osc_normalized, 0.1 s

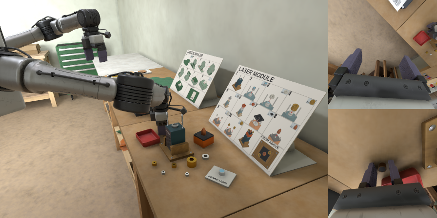R 505 -401 18, 0 0 -100, -71 -71 0, 32. L 441 -80 330, 0 0 -100, 0 -100 0, 94. Base. Camera -128 -963 495, 69 60 -40, 63 -77 -6

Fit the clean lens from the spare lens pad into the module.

[0.000, -0.004, 0.032, 0.000, 0.000, 0.000, 0.32, 0.000, 0.000, 0.000, 0.000, 0.000, 0.000, -1.00, 0.000, 0.000, 0.000]
